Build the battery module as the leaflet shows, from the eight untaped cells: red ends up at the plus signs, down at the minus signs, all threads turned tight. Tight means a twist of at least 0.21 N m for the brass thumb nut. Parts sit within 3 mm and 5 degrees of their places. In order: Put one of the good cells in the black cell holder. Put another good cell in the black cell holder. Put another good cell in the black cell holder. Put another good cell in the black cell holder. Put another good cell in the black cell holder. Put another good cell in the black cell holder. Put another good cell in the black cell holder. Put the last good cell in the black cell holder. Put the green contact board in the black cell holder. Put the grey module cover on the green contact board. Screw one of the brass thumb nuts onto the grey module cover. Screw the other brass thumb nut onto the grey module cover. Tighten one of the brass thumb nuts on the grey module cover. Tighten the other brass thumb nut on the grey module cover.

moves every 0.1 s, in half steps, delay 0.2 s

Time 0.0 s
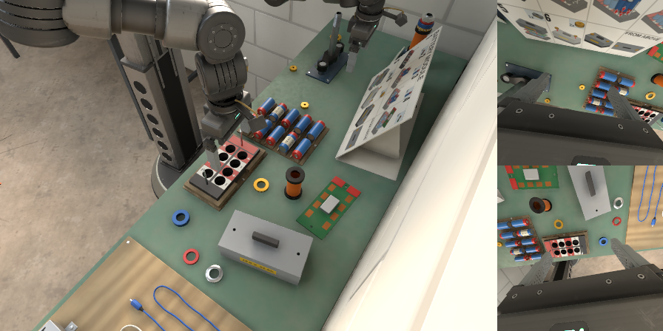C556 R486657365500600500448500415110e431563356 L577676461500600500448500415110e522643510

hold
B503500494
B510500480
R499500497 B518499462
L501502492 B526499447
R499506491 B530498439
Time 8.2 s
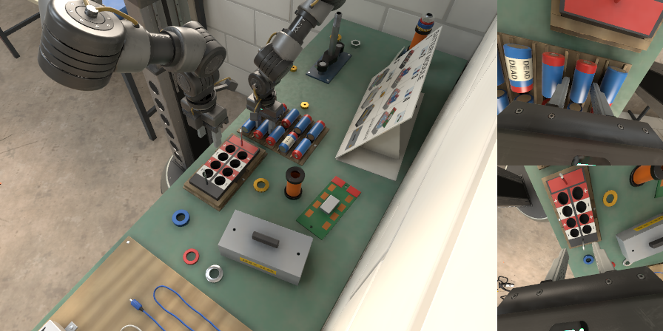C556 R470684395500600499578500438046e439580354 L507730442500600500419500559040e549622466

R500500500500500500500
L500500500500500500460
hold
hold
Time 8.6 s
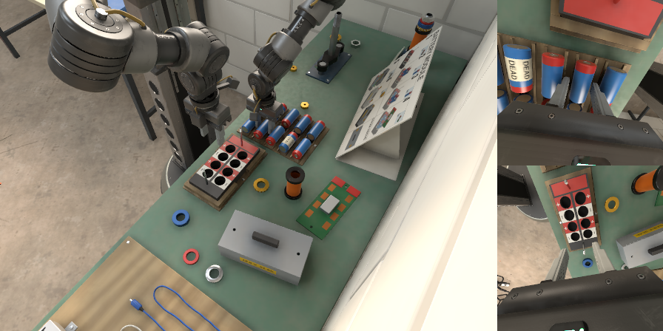C556 R471685396500600500580500440046e442581355 L507730442500600500419501559040e549622466

hold
hold
hold
R509498510507500494500 L500480500
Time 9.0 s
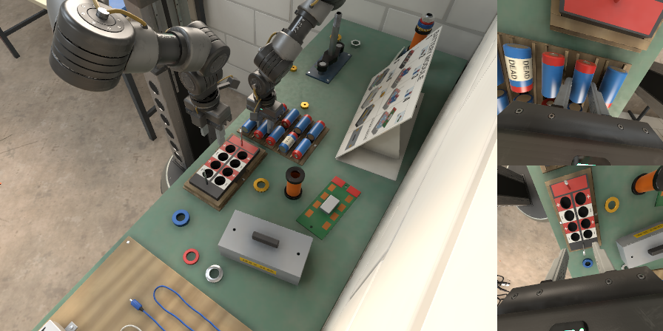C556 R471685396500600500580500440046e442581355 L507730442500600500419500559031e550622466

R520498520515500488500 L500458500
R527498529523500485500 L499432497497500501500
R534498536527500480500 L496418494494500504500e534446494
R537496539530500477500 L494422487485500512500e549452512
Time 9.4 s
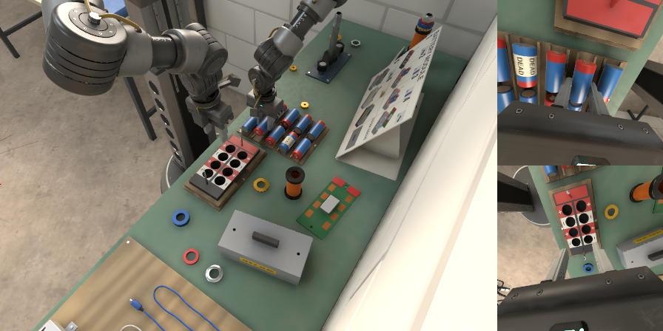C556 R474685399505600506580500440046e439582354 L507724442500600499419501559031e551620466

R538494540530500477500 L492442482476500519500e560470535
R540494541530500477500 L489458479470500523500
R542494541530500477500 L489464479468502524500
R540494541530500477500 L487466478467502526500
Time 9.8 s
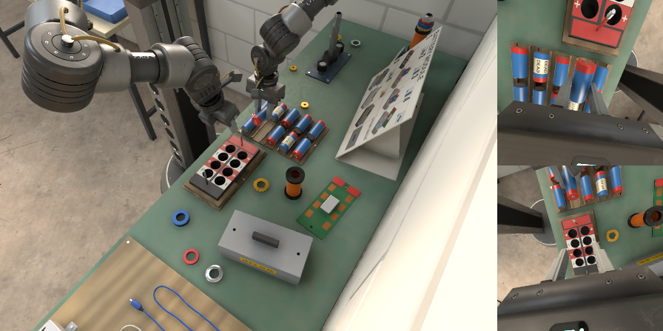C556 R481684407520594526580500440046e430587351 L506710439491599487419501559031e560611468

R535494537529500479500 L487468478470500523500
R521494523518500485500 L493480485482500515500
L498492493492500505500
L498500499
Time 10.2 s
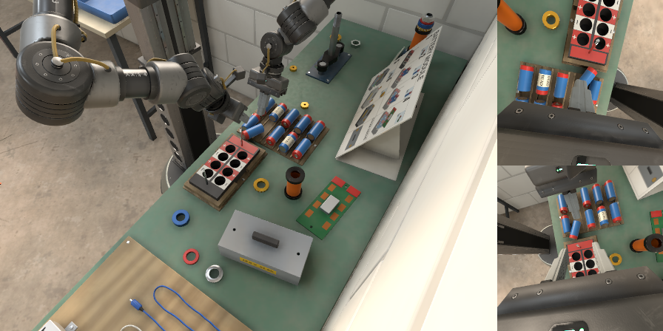C556 R489683415533584544580500441046e422595351 L503703434476591467419500559000e571613482

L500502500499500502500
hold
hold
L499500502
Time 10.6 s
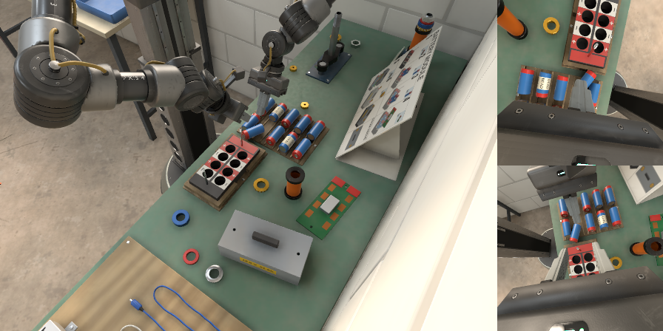C556 R489683415534583545580500440046e421596351 L503703434475590465420500559000e573614484

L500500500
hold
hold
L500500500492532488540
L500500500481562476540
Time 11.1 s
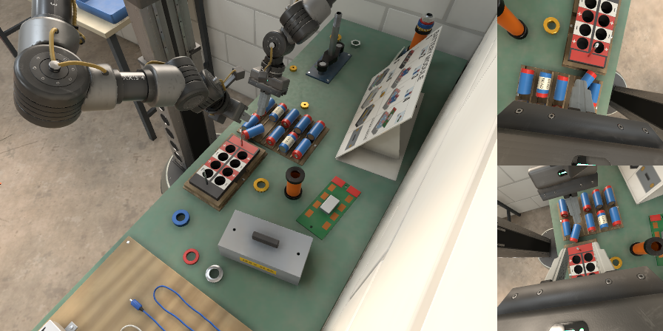C556 R489683415534583545580500440046e421596351 L503703434474590465420500559000e573614485

L500500500477578470540e498474478
L499500502477578470540
L498498499477578470540
L498498499477578470539e496488488
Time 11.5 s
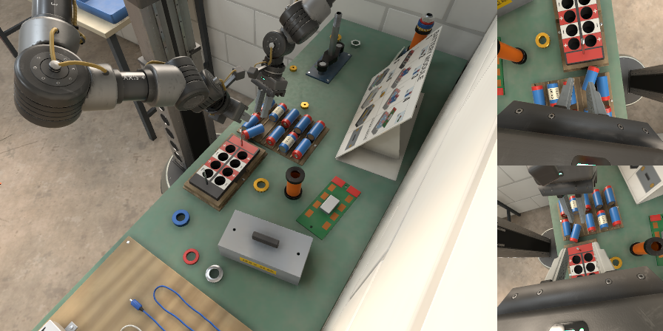C556 R489683415534583545580500440046e421597351 L504703434474590465452520586032e573611482

L500498500477578470500e498492493
L499502502481574471500
L499506504489556477500
L495510502500538483500e484502481
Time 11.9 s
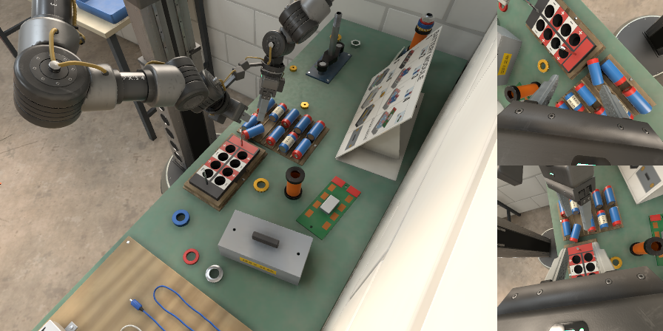C556 R489683415534583545580500440046e421597351 L503703434474590465510538592078e572608479

L492516504507530486500e478510479
L490518505510532485500
L492518505511534483500
L489518507511534481500
